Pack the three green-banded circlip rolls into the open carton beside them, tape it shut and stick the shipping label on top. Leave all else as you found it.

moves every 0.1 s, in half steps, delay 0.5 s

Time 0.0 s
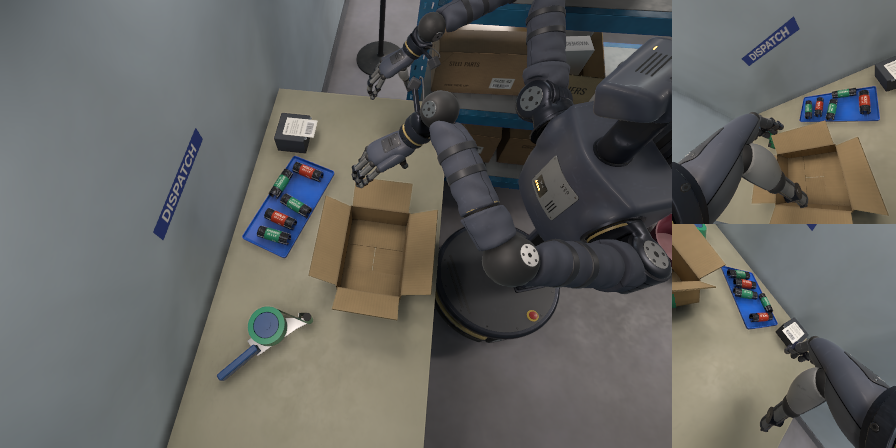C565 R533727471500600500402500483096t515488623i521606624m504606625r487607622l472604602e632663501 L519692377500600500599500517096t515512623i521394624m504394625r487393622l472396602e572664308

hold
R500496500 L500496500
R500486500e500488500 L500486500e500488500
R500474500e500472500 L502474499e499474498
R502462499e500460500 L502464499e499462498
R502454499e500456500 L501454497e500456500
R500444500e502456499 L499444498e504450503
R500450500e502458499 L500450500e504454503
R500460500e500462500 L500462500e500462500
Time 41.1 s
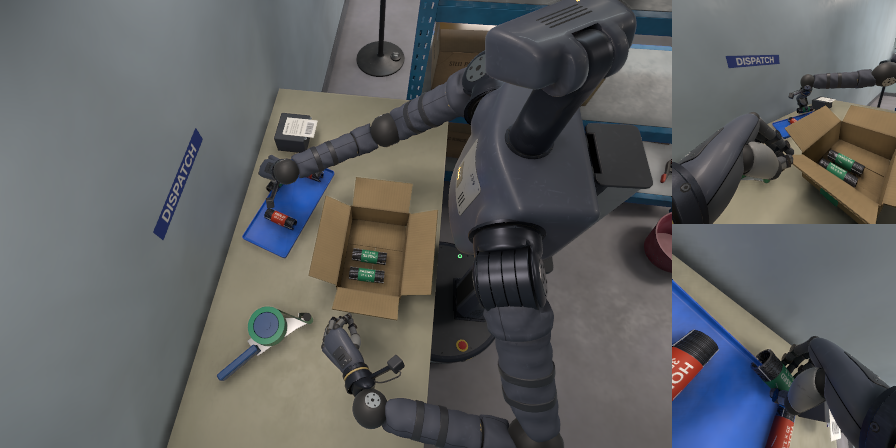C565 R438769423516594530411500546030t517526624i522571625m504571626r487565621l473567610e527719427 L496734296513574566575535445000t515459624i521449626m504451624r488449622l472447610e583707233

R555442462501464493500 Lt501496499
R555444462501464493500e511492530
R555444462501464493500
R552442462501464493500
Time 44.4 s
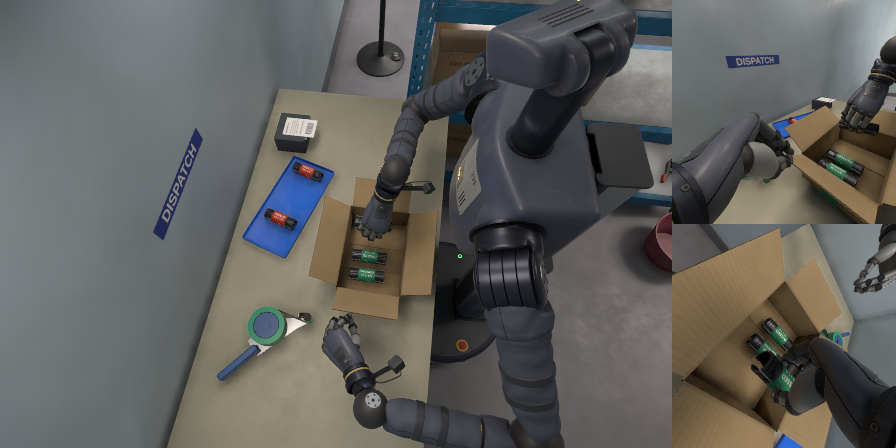C565 R516751369478593530482526405030t515526624i522571625m504571626r487566621l473567610e552725448 L496734296513574566575535445000t515459624i521449626m504451624r488449622l472447610e583707233

R503572501
R503552501
R500534500
R500518500t503535486m500484494r501495499
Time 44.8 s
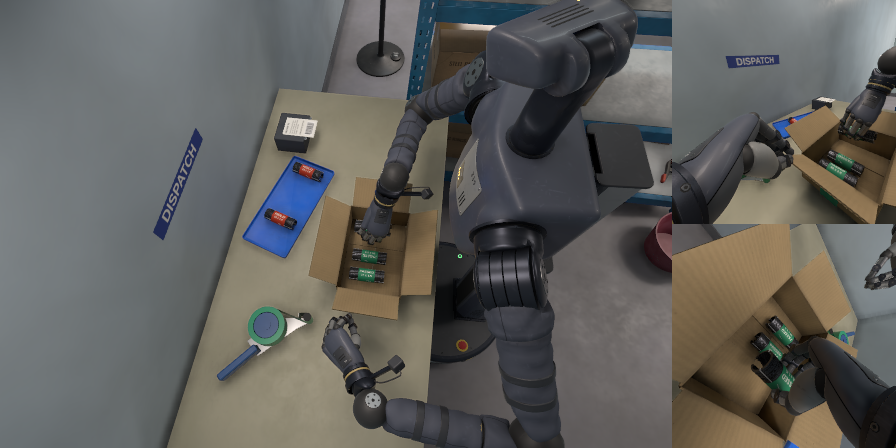C565 R516760368478593530481526405030t514526624i522571625m504571626r487566621l473567610e555726449 L496734296513574566575535445000t515459624i521449626m504451624r488449622l472447610e583707233

R502508499 Lt500497499
hold
R500502500
hold
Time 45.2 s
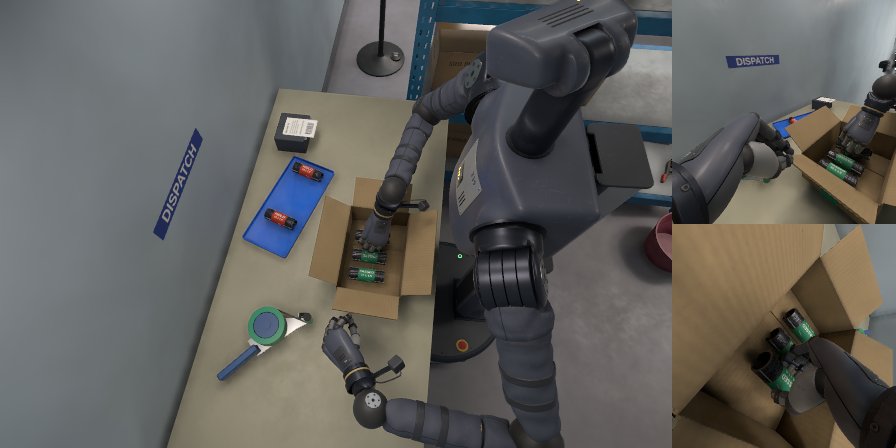C565 R516776368478593530482526405030t514526624i522571625m504571626r487566621l473567610e560727449 L496734296513574566575535445000t515459624i521449626m504451624r488449622l472447610e583707233

hold
R501502502501498502500t500519495i499490498m500493498r500498500 L500516500
R501502502503498505500t499500500i500499500m500499500r500500501 L500534500t501496499
R502500499502498508500t500499500i500501500m500501500r500502500l500502500 L499538498
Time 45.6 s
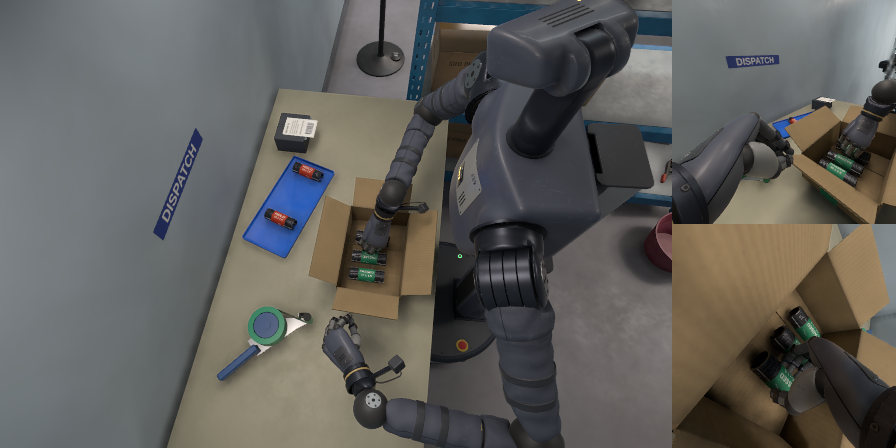C565 R516778368477593529481526405030t516525624i522571625m504570626r488566621l473567610e561728449 L496734296513574566575535445000t515459624i521449626m504451624r488449622l472447610e583707233

R502498499502498508500t500498500i500503500m500503500r500504500l500503500 L499532498
R502498499502498508500t500498500i500504500m500504500r500505500l500505500 L499522498
R502496499501498506500t499492499i500507499m500508499r500509500l500512500 L502510499500498500500
R500482500499500498500t499485499i500514499m501514499r500513501l500518499 L502504499
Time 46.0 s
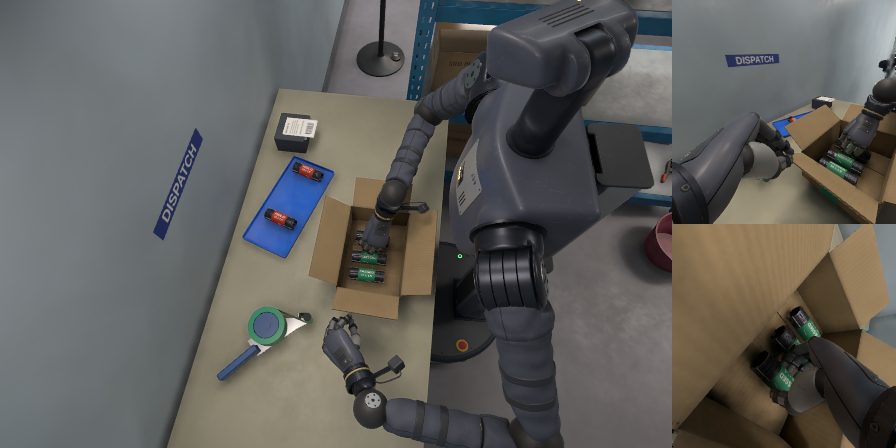C565 R516778368475592530482526405031t517525624i521572626m503571626r487566621l473567610e561728449 L496736296513574566575535445000t515459624i521449626m504451624r488449622l472447610e583708233

R498462501498502488500t499479500i500521500m501524499r500521500l500518498
R496436500497504486500t499476500i500524499m501530498r500526500l500518495 Lt500497499
R496414500497502490500t500480499i500517499m500520499r500524500l500515494
R498402505495500494500m500508500
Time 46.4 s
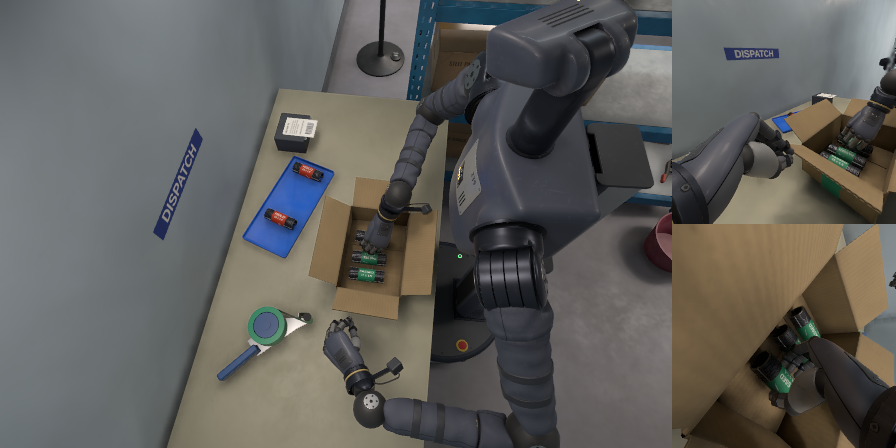C565 R516778368469590531482526405038t517521624i521575626m503574626r487570621l472571610e563728450 L496742296513574566576535445000t515459624i521449626m504451624r488449622l472447610e583710236

R503402514491498496500
R504424529481494499500t500499500
R502450542470490500500
R503468548465488498500 Lt501496499
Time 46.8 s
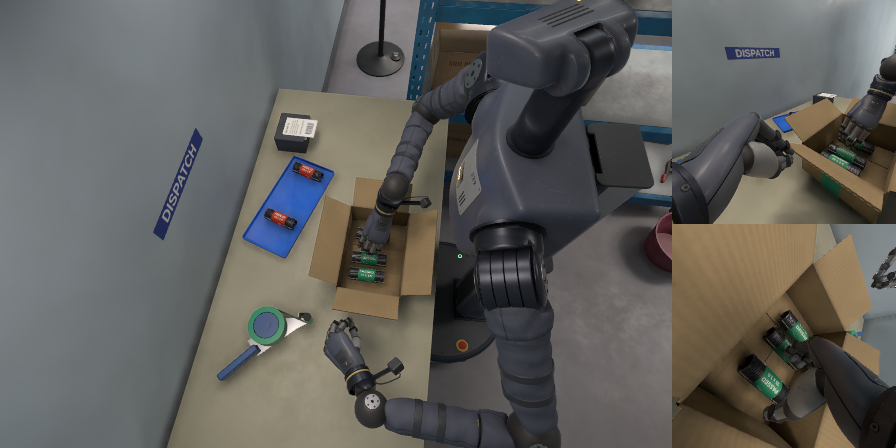C565 R516768368476593529482525405092t515495624i521601625m504603625r487597622l472595606e560727450 L496743296513574566576535445000t515459624i521449626m504451624r488449622l472447610e584711236

R503474548463488499500
R502484546464488501500
R502492544466488500500
R508490541468490499500
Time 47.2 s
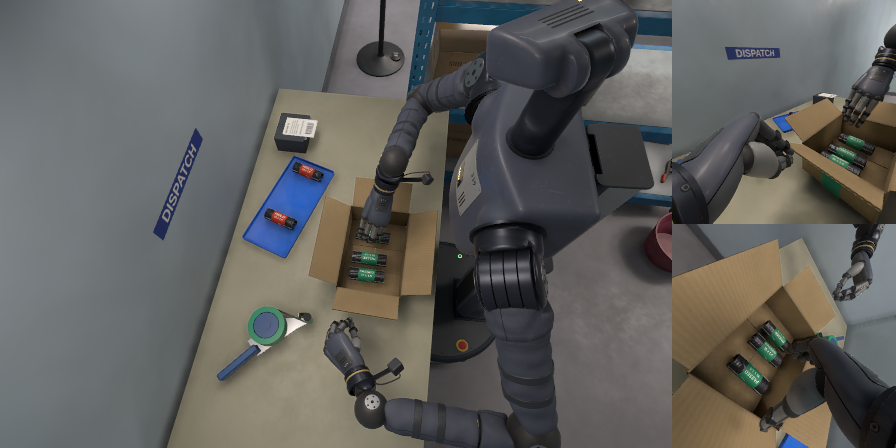C565 R516749372477596518486515402096t515488623i521606624m504607625r487607622l472602603e556722455 L496743295513574566576536445000t515459624i521449626m504451624r488449622l472447610e584711236

R515482537470490498500 Lt500497499
R529468534470490498500
R540460533468490499500
R546466532465488498500
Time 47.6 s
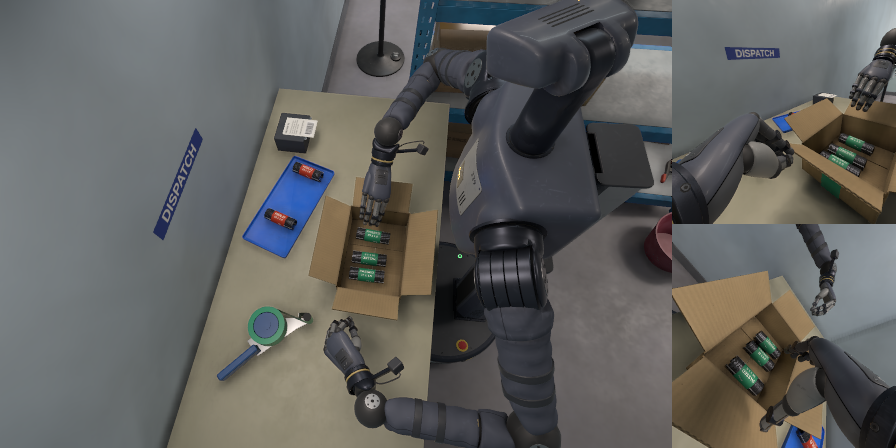C565 R517744381477597490495488401096t515488623i521606624m504606625r487607622l472602603e568707474 L496743296513574566576536445000t515459624i521449626m504451624r488449622l472447610e584711236

R546480532465488498500
R546486532465488498500
R543486530466488500500 Lt501496499
R533488524472490499500
